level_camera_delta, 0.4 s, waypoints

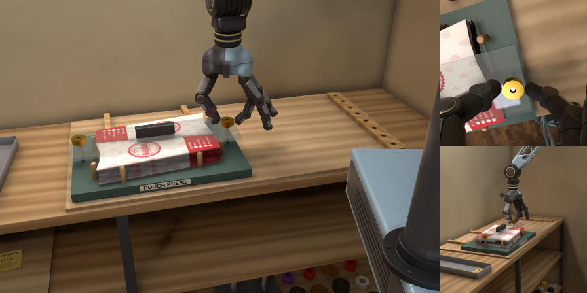R 13 477 1005, -1 100 0, 100 1 -7, 32, tips 0 -30 175, 30 108 170, 0 26 177, -30 95 176. Camera 582, -1 49 87, 100 1 0

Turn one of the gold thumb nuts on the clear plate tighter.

R501499499500501500503t500500500i500514489m500501501r500526484
